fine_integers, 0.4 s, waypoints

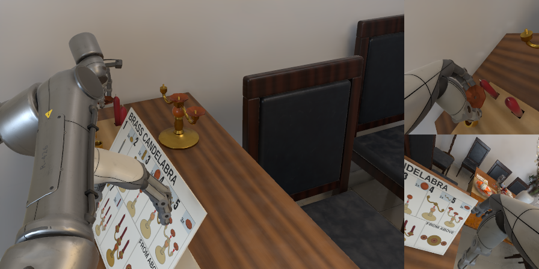R 511 -137 289, 1 0 -100, 100 0 1, 104, tips 9 -10 133, 25 112 135, 7 113 135, -11 113 131. L 519 594 132, 1 0 -100, -21 -98 0, 51, tips 13 -17 134, 26 -84 135, 7 -84 135, -11 -45 64. Base. Camera 481 -720 806, 22 82 -53, 97 -25 2
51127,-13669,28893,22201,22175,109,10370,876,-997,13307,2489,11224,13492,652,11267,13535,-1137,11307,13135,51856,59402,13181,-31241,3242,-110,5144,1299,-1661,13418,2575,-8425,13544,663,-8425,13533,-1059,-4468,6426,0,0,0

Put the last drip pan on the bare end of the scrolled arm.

51132,-13659,28896,22196,22170,110,10370,877,-993,13308,2491,11221,13493,655,11266,13535,-1140,11305,13136,55785,62529,24535,-30620,7105,-53,3704,1324,-2153,13363,2547,-8194,13525,663,-8148,13497,-1057,-4471,6417,0,-2,-4
